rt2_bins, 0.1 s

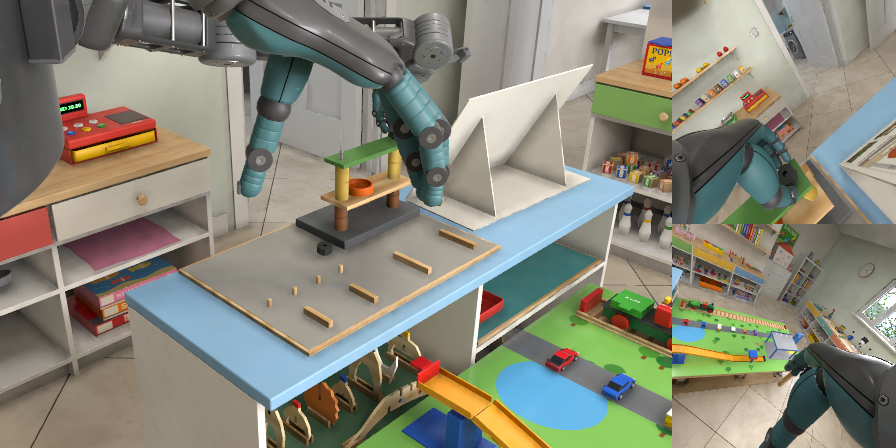R 388 -361 485, 0 0 -100, 100 0 0, 96, tips 15 -12 123, 21 106 124, 4 106 125, -13 107 122. L 576 566 196, 0 0 -100, 51 -86 0, 34, tips 14 -22 124, 24 -71 125, 6 -71 125, -10 -41 65. Base. Camera 351 -829 682, 7 89 -44, 100 -7 1

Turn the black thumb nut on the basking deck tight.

0 128 128 128 128 128 128 0 128 128 128 128 128 128 128 128 128 128 128 128 128 128 128 128 128 131 165 128 128 128 128 128 128 128 128 128 128 128 128 128 128 128
